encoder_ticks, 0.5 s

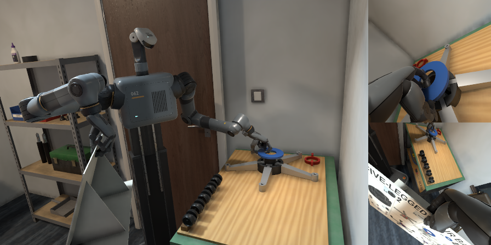R joints 53 81 -33 118 102 -99 -27, 481 -292 1234, -11 -49 -87, 18 85 -50, 0, tips 17 40 123, 24 53 124, 6 53 124, -14 43 56. L joints -40 16 20 122 -2 -66 55, 246 557 926, -1 0 -100, -39 -92 0, 17, tips 16 -23 108, 26 -68 110, 6 -45 63, -14 -43 56. Torso joints 804. Base. Camera 1372 -295 1545, -90 33 -28, 37 92 -10
2654,2968,1675,3385,3209,926,1736,0,17,40,123,24,53,124,6,53,124,-14,43,56,1590,2227,2273,3437,2028,1298,2674,17,16,-23,108,26,-68,110,6,-45,63,-14,-43,56,804,0,0,2048

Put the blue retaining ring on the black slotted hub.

2655,2968,1675,3386,3209,924,1737,0,26,80,100,22,26,109,6,38,115,-14,43,56,1601,2216,2257,3402,2005,1324,2681,2,19,-33,104,25,-56,104,6,-45,63,-13,-42,57,804,0,0,2048
